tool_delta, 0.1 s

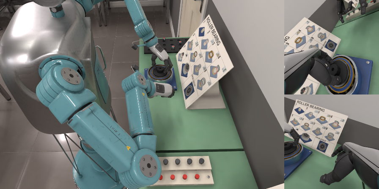R 59 661 584, 0 91 42, 100 0 1, 50, tips 15 3 124, 15 91 125, 6 44 74. L 69 703 805, 0 100 0, -85 0 53, 47, tips 15 -16 124, 21 -77 125, 4 -78 125. Base. Camera 1637, -3 75 67, 100 4 0

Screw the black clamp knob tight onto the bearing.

R500500500500500500499t500500500i500500500m500500500 L500500501500501461499t500501500i500499501m500500500
